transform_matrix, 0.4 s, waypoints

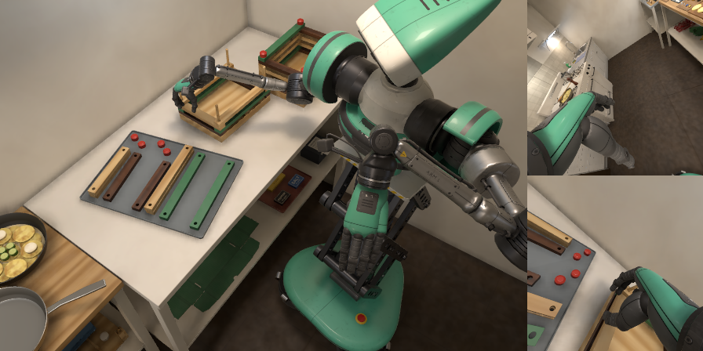R 238 -667 149, 0 0 -100, 31 -95 0, 40, tips 15 19 125, 24 74 126, 7 74 125, -10 40 66, -21 39 59. L 404 197 453, 0 1 -100, -87 -50 -1, 96, tips 15 12 123, 21 -106 124, 4 -106 125, -13 -107 122, -28 -104 102. Base. Camera 837 443 1244, -41 -48 -77, -74 67 -3
right matrix: 0.950 0.312 0.003 0.238 0.312 -0.950 -0.001 -0.667 0.002 0.002 -1.000 0.149; gripper: 0.040; thumb: 0.015 0.019 0.125; index: 0.024 0.074 0.126; middle: 0.007 0.074 0.125; ring: -0.010 0.040 0.066; little: -0.021 0.039 0.059
left matrix: 0.496 -0.868 0.003 0.404 -0.868 -0.496 0.013 0.197 -0.010 -0.009 -1.000 0.453; gripper: 0.096; thumb: 0.015 0.012 0.123; index: 0.021 -0.106 0.124; middle: 0.004 -0.106 0.125; ring: -0.013 -0.107 0.122; little: -0.028 -0.104 0.102
base: 0.000 0.000 0.000

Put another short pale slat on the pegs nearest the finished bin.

right matrix: 0.950 0.312 -0.002 0.242 0.312 -0.950 -0.003 -0.666 -0.003 0.002 -1.000 0.148; thumb: 0.016 0.019 0.125; index: 0.023 0.074 0.126; little: -0.021 0.038 0.059
left matrix: 0.496 -0.868 -0.002 0.409 -0.868 -0.496 0.011 0.198 -0.011 -0.004 -1.000 0.450
base: 0.060 0.016 -0.011
